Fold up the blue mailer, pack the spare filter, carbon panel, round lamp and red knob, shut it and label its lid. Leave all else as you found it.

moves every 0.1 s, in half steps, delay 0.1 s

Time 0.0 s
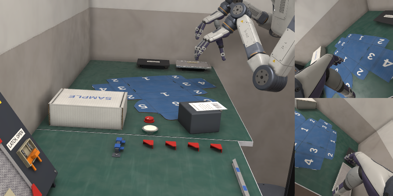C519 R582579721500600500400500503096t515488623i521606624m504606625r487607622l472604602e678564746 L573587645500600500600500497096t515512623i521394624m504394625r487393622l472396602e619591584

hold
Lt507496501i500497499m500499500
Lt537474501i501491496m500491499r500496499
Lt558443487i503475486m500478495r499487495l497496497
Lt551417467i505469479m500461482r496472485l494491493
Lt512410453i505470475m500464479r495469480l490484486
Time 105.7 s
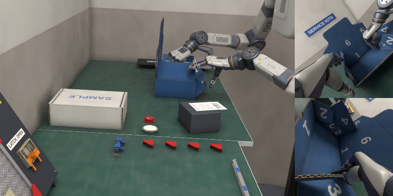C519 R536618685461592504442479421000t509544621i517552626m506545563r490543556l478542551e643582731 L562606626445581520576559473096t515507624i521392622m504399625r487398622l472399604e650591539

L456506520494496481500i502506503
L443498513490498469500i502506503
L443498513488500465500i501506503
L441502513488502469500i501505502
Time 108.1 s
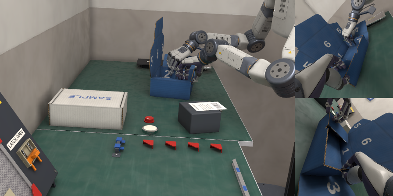C519 R536618685462592504442479421000t509544621i517553626m506545563r490543556l478542551e642582732 L550609627487597519552523417033t517470622i521426625m503420625r487422622l472421609e608572525

L482510488506540501500t498504501m501507500
L474510489506538501500t497504501i500499500r500504500l500503500
L471508492506536501500t497504501
L467506494506536501500r500503500
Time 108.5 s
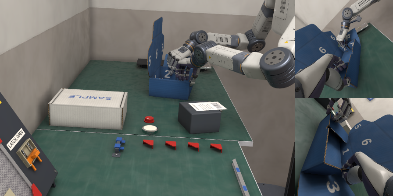C519 R536618685462592504442479422000t509544621i517553626m506545563r490543556l478542551e642582732 L548610626492596527527528408034t518476624i521426625m504427625r487429622l472428609e601564523

L466506498506536501500r500501500
L462506501508538501500
L460510503508538499500t498500500
L463520509508538499500
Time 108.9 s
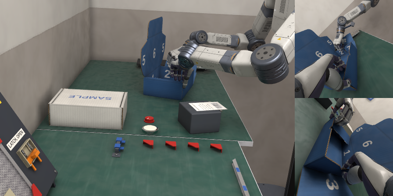C519 R536618685462592504441479422000t509544621i517553626m506545563r490543556l478542551e642582732 L541611626500594533499533406038t518479624i521426625m504428625r487430622l472429609e594565531

L471520512506528499500
L485514508502516500500t496515500i500486500m500486501r500485500l500492501
Lm500483501r500481500l500480499
L496502499500502502500t495497500i500502500m500496501r500495500l500488501
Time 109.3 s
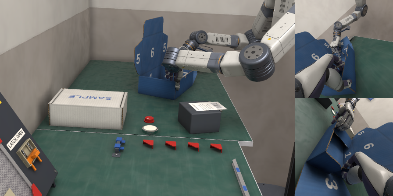C519 R536618686462592504441479422000t510544621i517553626m506545563r490543556l478542551e642582732 L538614628506593535488536407051t519485625i521419625m504421625r487423622l472425610e590566539

R500508498 Lm500511499r500500499l501509499
Lr501500500
Lr501500500
Lm500505500
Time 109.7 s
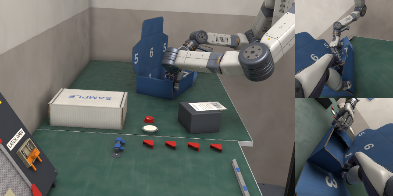C519 R536618685462592504441480422000t510544621i517553626m506545563r490543556l478542551e642582732 L537614628505593536487536408044t517482625i521424625m504424625r488417622l473428610e590566538

Rt510526486i505471485 L496502500t498494499i500502500r499500500
R500506498t510527485i505470484 L476506501496510500500t499489498i500504499m500505499r499501500
R500502498 L450510504492522503500i500504500
L434512506488530503500
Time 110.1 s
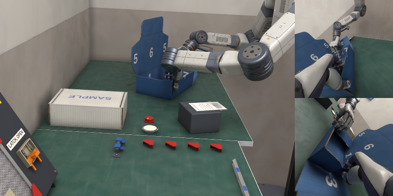C519 R536618685462592505441480421000t510544621i517553626m506545563r490543556l478542551e642582731 L534614628506594534483535408038t518479624i520426625m504426625r487418622l473429609e586564544

L435514508488530503500
L448512506490524503500t497496499r500501500
L464510504492518503500
L472510501494514501500
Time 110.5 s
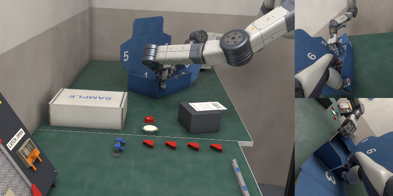C519 R536618685462592505441480421000t510544621i517554626m506545563r490543556l478542551e642582731 L522616629510596526464528411032t519474623i520427625m504428625r487419622l473429609e575556562

L470512502494512501500
L472512501492512503500
R498504502 L482514498483508506500
L491520493471504512500
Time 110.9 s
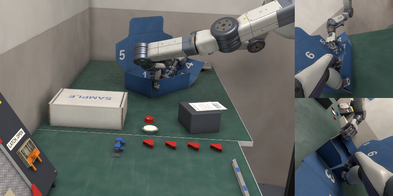C519 R536618685462592505441480421000t511544621i517554626m506545563r490543556l478542551e642582731 L518617629510597522458524412030t519472623i520427625m504428625r487419622l473429609e571548578

L494524487466502516500
Rt508527486i506468483 L494522485466502518500
L496518484470500516500
L496514486475500511500e496492482
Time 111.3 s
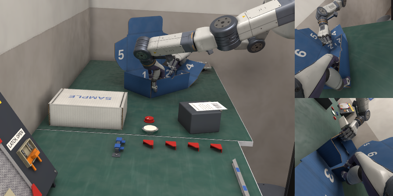C519 R536617685462592504441480421000t511544621i517554626m506545563r490543556l478542551e642582731 L516620627499600500456500410030t519472623i519425626m504428625r487419622l473429609e571550572

L497512488485500506500
hold
Lt497498500i502506499m500503500r500501500l500501500
Lt497497500
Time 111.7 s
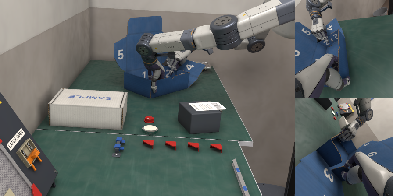C519 R536617685462592504442480421000t510544621i517554626m506545563r490543556l478542551e642582731 L515621626495600492457491410031t518472623i519424626m504428625r487419622l473429609e571549571

Lt497496499i501507499m500504500r500502500
Rt507527485 Lt497495499i501508499
L499510490t498494498i501509499r500502500
L498510486
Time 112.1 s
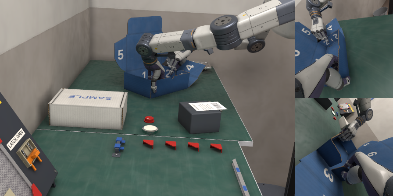C519 R536617685462592504442480421000t510544621i517554626m506545563r490543556l478542551e642582731 L515621626495600492457491410029t519470623i519424625m504429625r487421622l473430609e571549571

L496512484t498492498i501511499m500505499r500502500l500501500
L496512482t498492498r500502500
Lt498492498i501512498r500503500
Lt497492498
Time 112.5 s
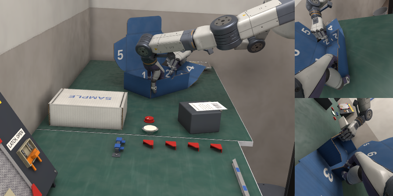C519 R536617685462592504442479421000t510544621i517554626m506545563r490543556l478542551e642582731 L515621624495600492457491410024t519466622i519424626m504430625r487423622l472431609e571549571

L499510490t497492498i502513498m500505499r500503499
Lt497491498r500503499
Lt497491497i502513498m500505498
Lt497490496i501514497r500502500
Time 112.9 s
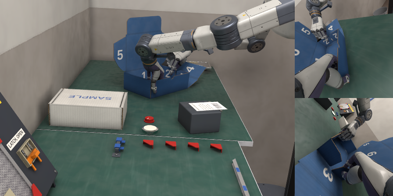C519 R536617685462592504442479421000t510544621i517554626m506545563r490543556l478542551e642582731 L515621624495600492457491410021t520464622i519425625m504431625r487427621l472431609e571549571

Li501515497r500502500
Rt507526486i506468482 Lt497490496m500504499
Lt497490496i502515497m500504499r500502500
Lt497489496i502516497r500502500
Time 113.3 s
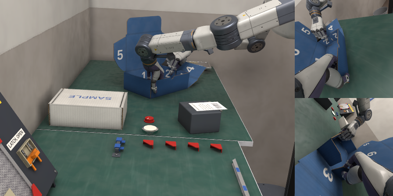C519 R536617685462592504442479421000t510544621i517554626m506545563r490543556l478542551e642582731 L515621624495600492457491410017t520461620i519426625m504433624r487429621l472431609e571549571

Lt497489496m500505499r500502500
Lt497488495i502517496m500505498r500503500
Lt497492497i502514497m500503499
Lt496497499i502512498m500501499
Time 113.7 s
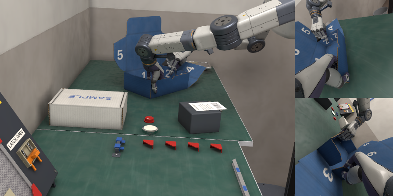C519 R536617685462592504442479421000t509544621i517554626m506545563r490543556l478542551e642582731 L514622624495600492457491410015t521460620i519426625m504434624r487431621l472431609e571549571

Lt495503501i502509499m500499500
Lt495508503i502506500m500497501r500501500
Lt495510503i502504500r500500501
Lt495504502i502507500m500501501l500503500
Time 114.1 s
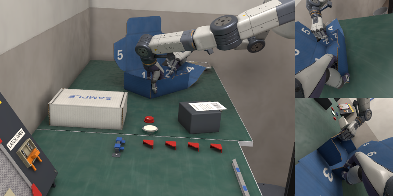C519 R536617685462592504442479421000t509544621i517554626m506545563r490543556l478542551e642582731 L515621624495600492457491410022t520466622i519426625m504432625r487431621l472431609e571549571

Lt496500500i502508499r500501500
Lt496496499i502509499r500502499
Lt496495498i502510498m500503499l500502500
Lt496494498i502511498
Lt496493498m500503499
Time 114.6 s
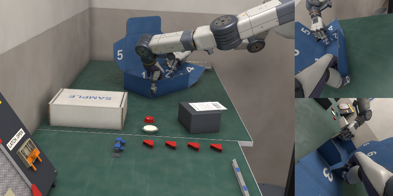C519 R536617685462592504442479421000t509544621i517554626m506545563r490543556l478542551e642582731 L515622624495600492457491410022t520467623i519427625m504434625r487431621l472434609e571549571

Lt496492498i501511498
Lt497491497i501512498m500503499
hold
Lt497490497i502514498m500503499l500502500
hold
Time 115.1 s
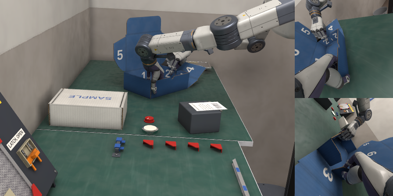C519 R536617685462592504442479421000t509544621i517554626m506545563r490543556l478542551e642582731 L515622624495600492457491410019t520465622i519427625m504435625r487432621l472434609e571549571

Rt506526486 Lt496489497i502515497m500504499r500502500
Lt496488496i501516496
hold
Lt496487495i501518496m500504498r500502500l501502499
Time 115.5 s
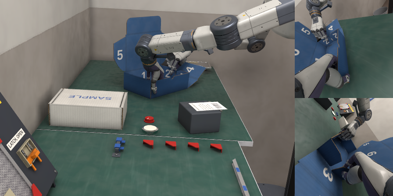C519 R536617685462592504442479421000t509544621i517554626m506545563r490543556l478542551e642582731 L514622624495600492457491410016t521463622i519428625m504437624r487433621l472435609e571549571

hold
Lt496486495i502518496m500504499r500503499
hold
Lt496485494i502520495m500504499r501503499
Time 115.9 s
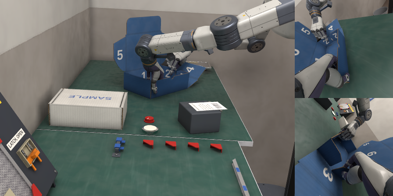C519 R536617685462592504442479421000t509544621i517554626m506545563r490543556l478542551e642582731 L514622624495600493458491410013t521461621i519428625m504438624r487435621l473437609e571549570

L501506494496504499500
Lt495484493i502522494m500505498
hold
Lt495483493i502524493
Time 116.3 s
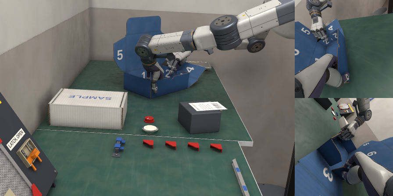C519 R536617685462592504442479421000t509544621i517554626m506545563r490543556l478542551e642582731 L514622624495600492457491410010t522459620i519428625m504440623r488437620l473437608e571549571

hold
R499508504502498498500 L503506494496502499500
R495506509502492498500 L517506492496496499500
R494506513502482500500 L535506492496488499500t494484494i501525493m500504499r500501500
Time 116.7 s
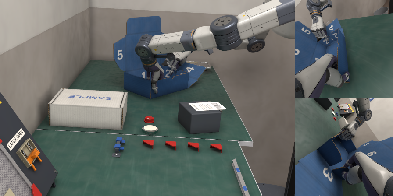C519 R536617685462593503443480420000t509544621i517554626m506545563r490543556l478542551e642581732 L515622624495600492460491409008t522458620i519429625m504441623r488437620l473437608e571550568

R492506515502476500500 L547506490496482499500
R490508513502476500500 L549506492496480499500t493484493m500504499r500501500
R490508513502476498500 L550506494496480499500t496487494i502518496m500502500
R490508513502476498500 L550508498498480498500t495492497i502515497m500501500l499499501
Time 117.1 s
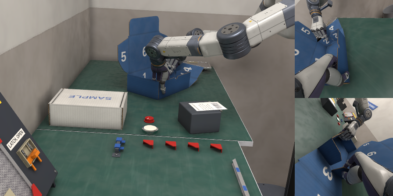C519 R535617687462592497457480412000t509544621i517554626m506545563r490543556l478542551e637577737 L524622623497600491475491404004t523456620i518431625m504443623r488438620l473437608e576554552

R487508512502476500500 L548506500498480498500t494498499i502511498m500498501r499499501
R487508510502476500500 L550508500498480498500t493503501i503508498m500497501e518502453
R487508508502476500500 L551508502498482496500t493506502i503506499m500496501r499498501l500501500e517500460
R487506506502476498500 L551508502498482496500
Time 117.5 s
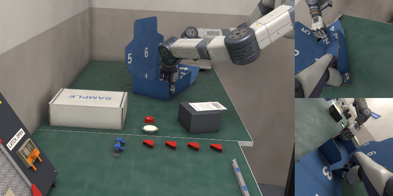C519 R533617688463592491473480406000t508544621i517553626m506545563r490543556l478542551e632575738 L534622623498600491492491401009t523460621i518432626m504440624r487436621l472436609e580555542

R488506503502476498500 L551506504498480496500
R488508503502476500500 L551506504498480496500t493500500i502506499m500501500r500501500
R486508502502476500500 L551506506498480496500
R486506500502476500500 L549506506498480498500
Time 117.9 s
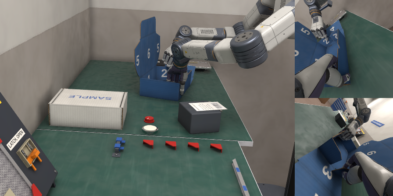C519 R531617688465593485488480403000t508544621i517553626m506545563r490543556l478542551e626574737 L543622624500600490508490401012t522463623i519433626m504439625r487436622l473437609e584556536

R486506498502476500500 L547506508500480496500
R487508496502476500500 L546506510500480496500
R487508496502474500500 L548506512500480496500
R487506494500476500500 L546506512500482496500
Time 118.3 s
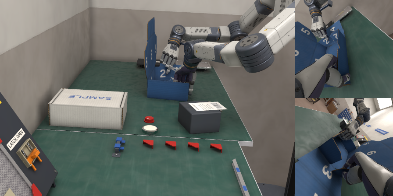C519 R529617687468592480505480402000t508544621i517553626m506545563r490543556l478542551e619573735 L551622626501600491525491404012t522463623i519434626m504439625r487436622l473437609e587558533

R489506495500484500500 L531506508500488496500
L519506504
hold
hold
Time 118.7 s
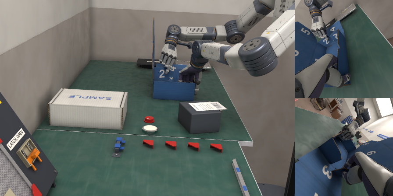C519 R528617687469592477512479403000t508544621i517553626m506545563r490543556l478542551e616572733 L555622627502600491532491406012t522463623i519434626m504439625r487436622l473437609e589560532

hold
Lt494500500i502504499m500499500r501500500l500499500
Lt493509502i502497500m500492501r500494500l499492501
Lt493519502i501489500m500484501r500488500l499485500
Lt493522501i501487500l500484500
Lt493520500i502486500m500488500r500492500l501488499
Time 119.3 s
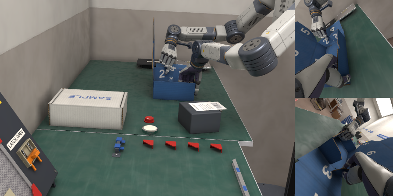C519 R528617687469592477512480403000t508544621i517553626m506545563r490543556l478542551e616572733 L555622627502600491531490405031t519474625i519429625m504428626r487427622l472426610e589560532

Lt495514499i502490500r500491500
Lt497509499i503494499r500492499
Lt500501500r500493499l500499500
L489498495500506500500t501496501i502499500
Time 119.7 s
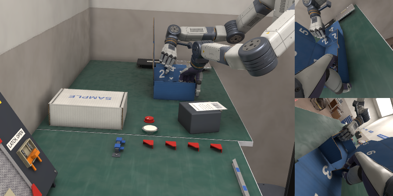C519 R528617686469592477512480403000t508544621i517553626m506545563r490543556l478542551e616572733 L556622627503600491530490405059t514492624i521416625m504420626r487416621l473418609e589560532

L468492484502518502500r500501500
L448484472504526501500i500502500r500504501
L439482467506530501500t500496499i499503500m500502499r500509501l500504500
L442480469508532501500t500490499i499506500m500505499
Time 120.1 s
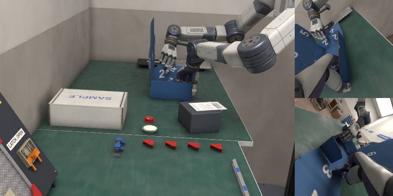C519 R528617686469592477512480403000t508544621i517553626m506545563r490543556l478542551e616572733 L549620623501600492517492402056t515488625i522417625m504419626r487417621l473417609e586556531

L444480471506532501500t501482498i499509500m500506499r500502500
L455470475510526501500t500485498i499507500r500502499
Rt507527485i505470483 L474448483522514499500t499489499i500506500m500504500r500502499l500504500
R500504500 L492438487526504501500t498496499i500503500r500501500
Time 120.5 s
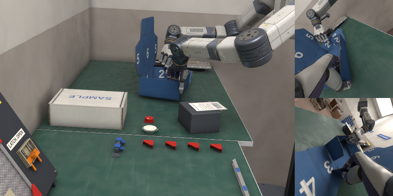C519 R528618687469592477512480403000t509543621i517553626m506545563r490543556l478542551e616572733 L538615618500600500498500400042t517480624i520423625m504423625r487422621l473421609e585553530

L500444484522500499500t497499500i501500500m500502500l500504500
L501464480514500500500t497501500
L501488476t497499500i501501500m500503500l500503500e511492478
L500506480t500499500i500501500m500502500l500503500e506496487
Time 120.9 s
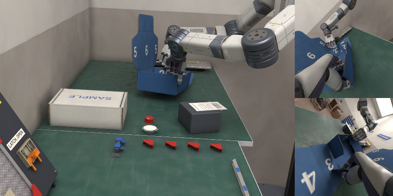C519 R528618686469592477512480403000t508544621i517553626m506545563r490543556l478542551e616572733 L538605615500599514497514401041t515481624i521424625m504425625r487422622l473426609e589552524

L499518490t501504500i500497500m500495500r500497500l500491500e504502498
Ri505471484 L500526496500500498500t501507500i500495500m500492500l500491500
L500532498m500492500l500492500
L498530500m499495501l500497500
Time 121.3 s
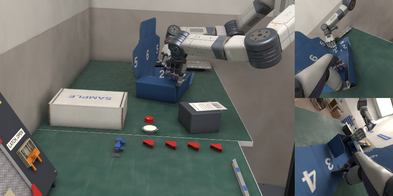C519 R528618687469592477512480403000t507544620i517553625m506545563r490543556l478542551e616572733 L538608613500599514497514401049t515484624i521421625m504421625r487420622l473419609e590553524

L498526500m499497501
L502524498m499500501
L502518498
Lm499504500
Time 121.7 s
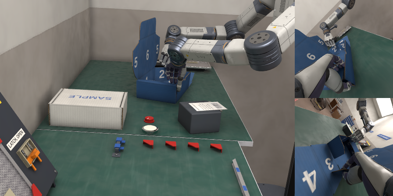C519 R528618687469592477512480403000t507544620i517553625m506545563r490543556l478542551e616572733 L538611613500599515497515401055t515486624i521419625m504414625r487419622l473417609e590554525

Lm499506500
hold
Rt509527486 Lm500507501
Lm500508501
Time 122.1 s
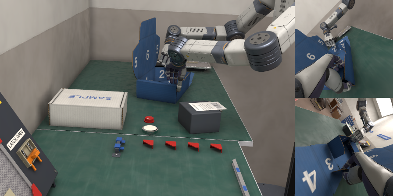C519 R528618687469592477512480403000t507544620i517553625m506545563r490543556l478542551e616572733 L538611613500599516497516401055t515487624i521419625m504415625r487419622l473417609e590554525

Li501500501m500509501
Lm499509500
Lm499510499
hold
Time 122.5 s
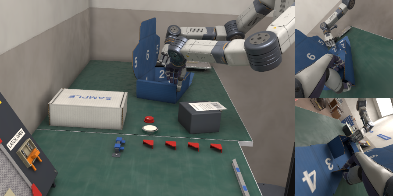C519 R528618687469592477512480403000t507544621i517553625m506545563r490543556l478542551e616572733 L538611613500599516497516401054t515487624i521420626m504416626r487419622l473417609e590554525

Lm500510499
Rt510527485i506471485
Li501501499
Lt500504500i501497499m500503499r500496500l500497500
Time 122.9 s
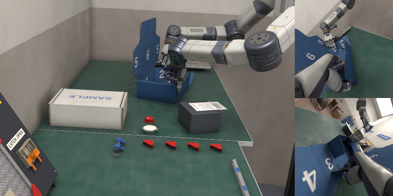C519 R528618687469592477512480403000t507544621i517553626m506545563r490543556l478542551e616572733 L538611613500599516497515401052t515487624i521419626m503420625r487419622l473417609e590554525

R498506500 L499508494498500498500t500507500i501492499m500498500r500493500l500493499
R498510500 L495506495500500498500i501491500m501497500r500493500
R500512500 L493504495502500500500i501492500m501496500
R498514498 L495506495504500500500i500497500m500496500
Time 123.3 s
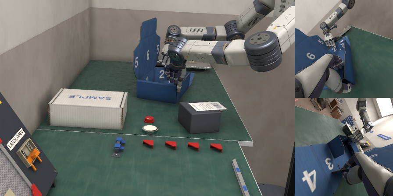C519 R528618687469592477512480403000t507545620i516553626m506545563r490543556l478542551e616572733 L537611613500599516497516401063t515493624i522412625m504417625r487413622l473410609e590555525

R498514500 L496508497504504500500i499501500m500496500
L492508499504510498500
L484508504501522496500i499502500m500497501
R496512499 L477506507501532492500
